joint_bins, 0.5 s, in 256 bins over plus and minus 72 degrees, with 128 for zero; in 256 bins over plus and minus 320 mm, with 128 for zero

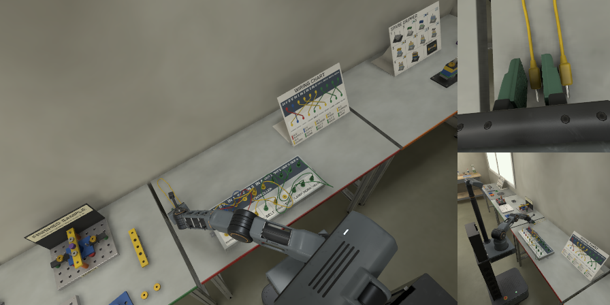R joints -36 79 46 -57 27 -103, 685 367 24, 70 5 -71, 7 -100 1, 21. Torso joints 581. Base. Camera -36 319 1287, 55 -22 -81, -54 -83 -13

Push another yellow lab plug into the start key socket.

128 126 130 129 129 128 0 128 128 128 128
